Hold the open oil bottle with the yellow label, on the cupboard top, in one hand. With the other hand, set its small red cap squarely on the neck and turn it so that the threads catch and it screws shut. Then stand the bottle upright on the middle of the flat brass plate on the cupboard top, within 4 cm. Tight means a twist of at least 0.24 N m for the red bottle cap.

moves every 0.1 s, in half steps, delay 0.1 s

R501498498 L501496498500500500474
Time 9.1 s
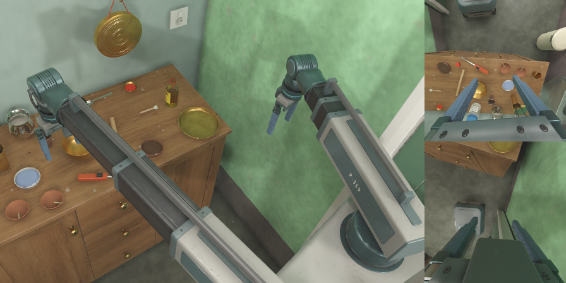C550 R582731461500600501571500570080e590668437 L425731423500600500428500430080e443668404

R493498505501500503500 L503496502500498500500
R480496514502498508500 L511496509500496500500
R460496537505494515500 L523496520500490500500
R438494564509490521500 L535496532500484500500
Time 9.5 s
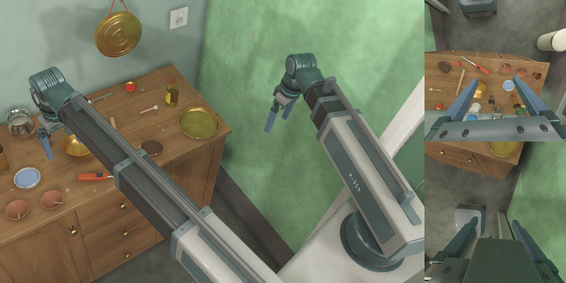C550 R579731463496600502570501571080e589668438 L427731425500600500430500429080e443668406

R424490581511488525500 L542496540500480500500
R419486585512488528500 L544498544500478500500
R420482583514488529500 L544496544500478500500
R421478582515488527500 L544496544502478501500
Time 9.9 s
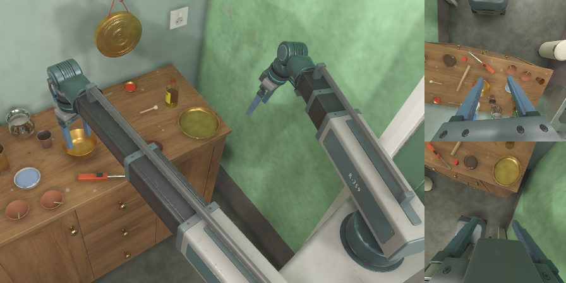C550 R562729480478597508563508577080e585668450 L435731434500600500441500419054e450668413

R423476583516488525500 L542496543502480501500
R423472583517490526500 L542496543500480500500
R423468583516490528500 L542496543500478500500
R425464584516490528500 L542496543501478498500
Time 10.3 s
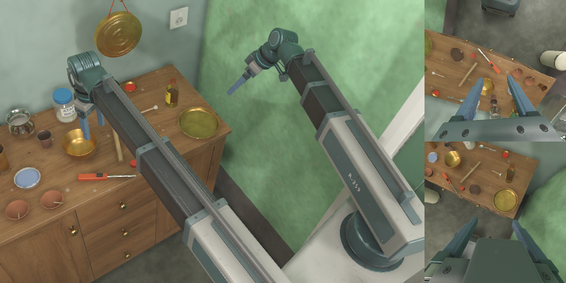C550 R546724498459590516555510583080e580668463 L444731444500600500454500411054e458668421

R427460583519490527500 L545496542501480498500
R428458581519490527500 L543496541500480500500
R428454581519490527500 L544496544502478501500
R430450582519490527500 L542496543502478501500
